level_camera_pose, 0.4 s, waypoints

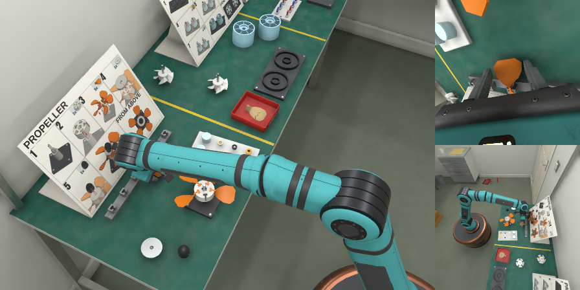R -158 1088 692, 17 91 38, -38 42 -83, 60. Camera 1920, 2 81 58, 100 -2 0
R461772423517591538462542417060

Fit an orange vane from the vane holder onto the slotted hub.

R460773423
